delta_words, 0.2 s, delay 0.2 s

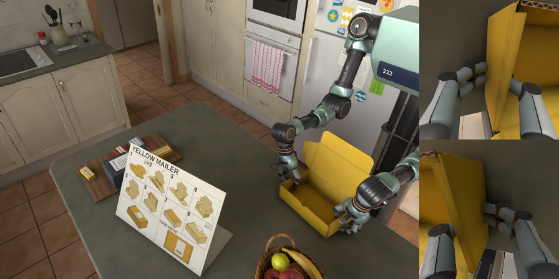R 291 923 839, 18 95 -24, -52 30 80, 6, tips 0 -26 145, 12 -2 140, -12 -2 142. L 429 918 634, -10 97 20, -53 -22 82, 7, tips 0 14 145, 12 -10 144, -12 -10 144. Base. Camera 942, -3 63 78, 100 4 0

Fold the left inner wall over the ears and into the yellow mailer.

R right 3 up 3 near 3 tipaway 0 open 38t500488500i500528504m500528503 L right 2 near 1 tipaway 0 open 32t500516500i500481502m500481502 B500500500
